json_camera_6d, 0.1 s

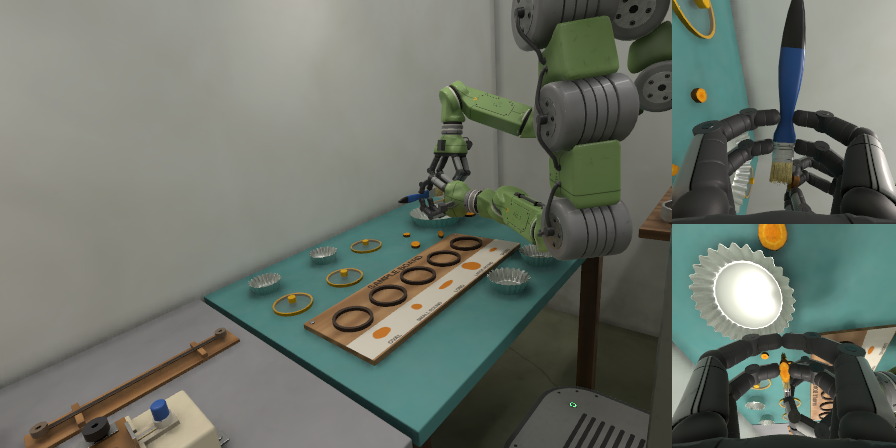R 333 -112 1138, -2 98 19, 58 16 -80, 0, tips 18 -8 130, 18 5 130, -18 12 130, -18 -12 130. L 247 -82 1087, -63 -16 76, -11 -95 -28, 10, tips 18 15 130, 18 -11 130, -18 -18 130, -18 19 130. Base. Camera 413, -15 -94 -30
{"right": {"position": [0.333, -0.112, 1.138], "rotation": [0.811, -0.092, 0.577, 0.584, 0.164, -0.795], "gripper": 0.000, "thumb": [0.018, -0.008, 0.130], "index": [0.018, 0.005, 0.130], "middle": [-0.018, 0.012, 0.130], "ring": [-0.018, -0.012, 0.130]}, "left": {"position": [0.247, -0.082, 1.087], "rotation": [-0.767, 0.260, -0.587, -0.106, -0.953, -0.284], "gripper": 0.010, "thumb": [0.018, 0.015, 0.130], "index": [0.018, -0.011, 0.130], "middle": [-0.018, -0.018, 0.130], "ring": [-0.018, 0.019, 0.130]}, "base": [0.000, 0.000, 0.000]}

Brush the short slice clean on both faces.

{"right": {"position": [0.333, -0.112, 1.138], "rotation": [0.811, -0.093, 0.577, 0.584, 0.164, -0.795], "gripper": 0.000, "thumb": [0.018, -0.007, 0.129], "index": [0.018, 0.003, 0.129], "middle": [-0.018, 0.010, 0.129], "ring": [-0.018, -0.008, 0.129]}, "left": {"position": [0.253, -0.083, 1.091], "rotation": [-0.766, 0.263, -0.586, -0.107, -0.952, -0.287], "gripper": 0.000, "thumb": [0.018, 0.010, 0.127], "index": [0.015, -0.001, 0.124], "middle": [-0.022, -0.010, 0.127], "ring": [-0.022, 0.009, 0.126]}, "base": [0.000, 0.000, 0.000]}
